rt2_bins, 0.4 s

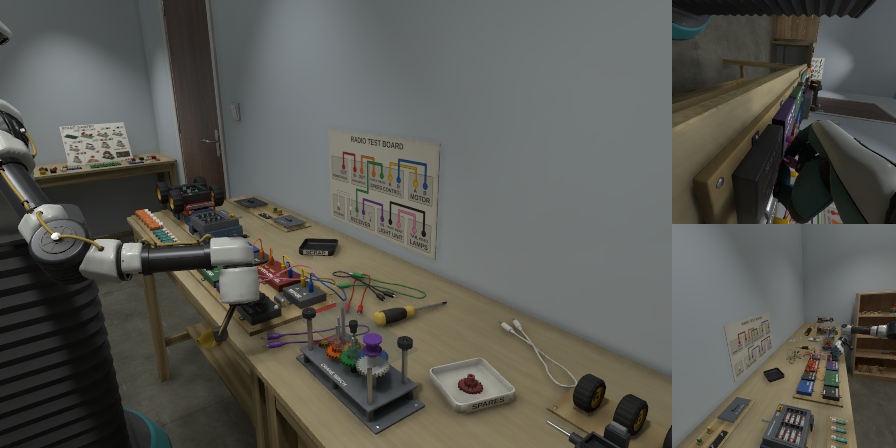R 470 -455 41, 76 28 -58, -30 95 7, 0, tips 18 39 104, 19 55 107, 7 43 67, -10 42 57, -22 42 52. Base. Camera 81 -1365 533, 53 79 -31, 82 -56 -3

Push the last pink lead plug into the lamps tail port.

0 128 128 128 128 128 128 226 128 125 129 127 133 129 128 128 133 128 127 133 129 127 130 128 128 128
